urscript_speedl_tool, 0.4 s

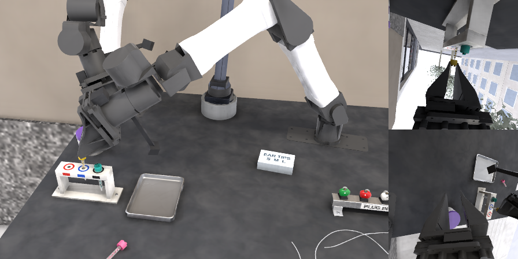R -149 481 867, 36 86 -37, 16 -45 -88, 30. L -224 490 684, -86 48 -15, 17 -1 -99, 14. Camera 599, 0 54 84, 100 0 0

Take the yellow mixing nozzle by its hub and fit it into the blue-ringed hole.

speedl(in_tool([0.000, 0.000, 0.000, 0.00, 0.00, 0.00]), a=5) # right
rq_move(154) # right
speedl(in_tool([0.054, 0.000, 0.034, 0.01, 0.04, -0.01]), a=5) # left
rq_move(242) # left
